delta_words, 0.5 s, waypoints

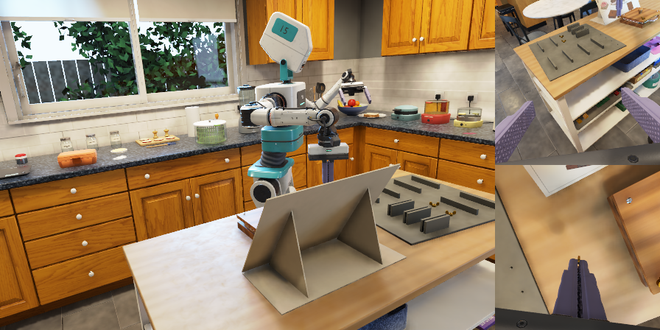R 255 428 1106, 0 100 0, -100 0 9, 2. L 611 222 1940, -3 50 -86, -100 3 5, 128. Base. Camera 535, -2 28 96, 100 6 0

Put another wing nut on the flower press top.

R left 168 up 21 near 118 cw 7 close 2 L right 0 tipaway 0
